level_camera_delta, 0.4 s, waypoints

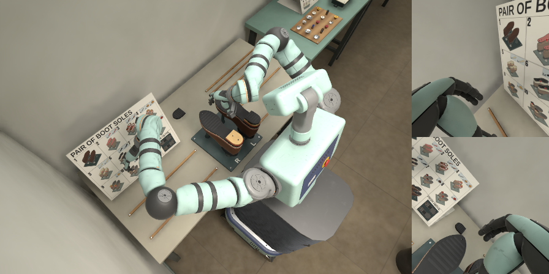R 49 838 579, 0 100 0, -75 0 66, 71, tips 12 -3 104, 18 81 105, 3 81 105. L -278 942 399, -2 100 2, 70 -1 72, 64, tips 13 -1 105, 17 -77 105, 4 -78 106. Base. Camera 1158, 0 88 47, 100 1 0

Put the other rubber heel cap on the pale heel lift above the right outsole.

R501500500t500500500i500499500m500500500 L568474614499552500495t500497500i500502500m500503500 B500500500
